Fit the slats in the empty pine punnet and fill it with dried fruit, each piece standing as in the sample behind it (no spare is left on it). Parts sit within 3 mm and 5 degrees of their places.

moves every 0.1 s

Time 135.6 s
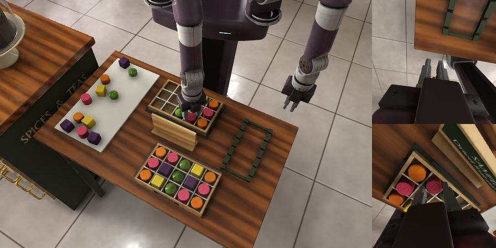C558 R504720396500600500408500460040e497597417 L594708395500600500413500549017e586584414

R475484510500499500500
R461492515
R452498518500498500510
R448500519500498500500
R447500520500498500500
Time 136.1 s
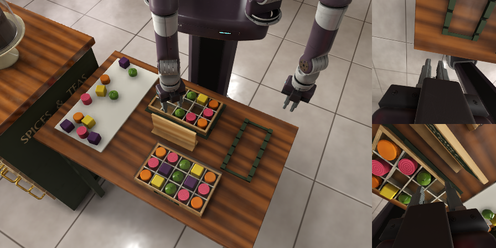C558 R483716403501600500409500458050e481591418 L594707395500600500413500549017e586584414

R448500520
R447500521500498501500
R446500521
R446500521500498500500
R447500520
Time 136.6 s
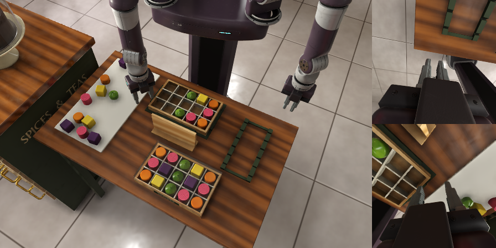C558 R456716413500600500411500455050e457590422 L594707395500600500413500549017e586584414

R447499519500498500500
R447498518500498500500
R450498516
R455499513500499500500
R466501508
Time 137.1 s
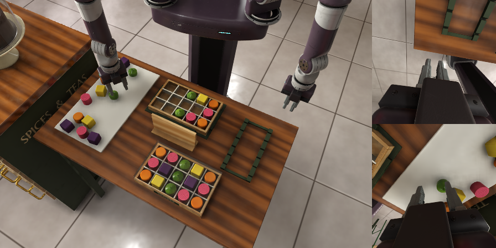C558 R430717423500600500412500453050e434590430 L594707395500600500413500549017e586584414

R479505504500499500500
R489505501
hold
hold
hold
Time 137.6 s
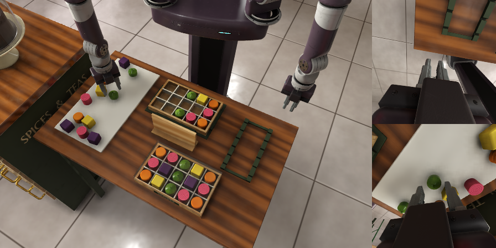C558 R425719425500600500412500452050e429592431 L594707395500600500413500549017e586584414

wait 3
R501499501
hold
Re519505521
Re519505521
Re519505521
hold
hold
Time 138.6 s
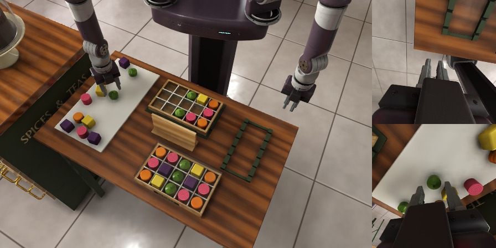C558 R425718424500600500412500452050e429592431 L594707395500600500413500549017e586584414

R500504500
R501509500
R501511500
R500511501
R500509501
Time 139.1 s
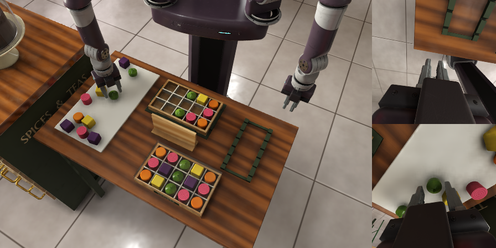C558 R425723424501600500412500452050e428597430 L594707395500600500413500549017e586584414

R500506501
R500503501
hold
R501499501
R501499501500500500485
